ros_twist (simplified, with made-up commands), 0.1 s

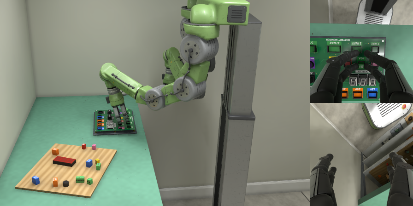R 189 -439 43, 0 0 -100, 50 87 0, 126, tips 18 -74 147, 18 74 147, -18 74 147, -18 -74 147. L 417 -93 50, -26 -4 -97, -18 98 0, 10, tips 18 13 146, 18 -13 147, -18 -13 147, -18 14 146. Base. Camera 182 1585 805, 4 -93 -37, -100 -5 2

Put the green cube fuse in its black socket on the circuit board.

right_twist: {linear: {x: 0.000, y: 0.000, z: 0.000}, angular: {x: 0.00, y: 0.00, z: 0.00}}
right_gripper: {position: 0.126}
right_thumb: {thumb_x: 0.000, thumb_y: 0.000, thumb_z: 0.000}
right_index: {index_x: 0.000, index_y: 0.000, index_z: 0.000}
right_middle: {middle_x: 0.000, middle_y: 0.000, middle_z: 0.000}
right_ring: {ring_x: 0.000, ring_y: 0.000, ring_z: 0.000}
left_twist: {linear: {x: 0.000, y: 0.000, z: 0.000}, angular: {x: 0.00, y: 0.00, z: 0.00}}
left_gripper: {position: 0.015}
left_thumb: {thumb_x: 0.000, thumb_y: 0.012, thumb_z: 0.000}
left_index: {index_x: 0.000, index_y: -0.012, index_z: 0.000}
left_middle: {middle_x: 0.000, middle_y: -0.014, middle_z: 0.001}
left_ring: {ring_x: 0.000, ring_y: 0.017, ring_z: 0.000}
cmd_vel: {linear: {x: 0.000, y: 0.000}, angular: {z: 0.00}}
